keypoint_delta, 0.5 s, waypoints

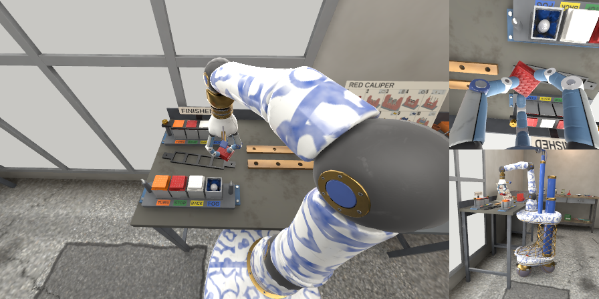R -1 422 358, 4 100 -2, -89 4 46, 36, tips 0 -18 142, 29 11 145, -27 9 145. Base. Head 0 50. Camera 1440, 0 77 64, 100 0 0

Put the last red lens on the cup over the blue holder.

R470522420492501521510500479t500500500i484497495m515498495 B500500500
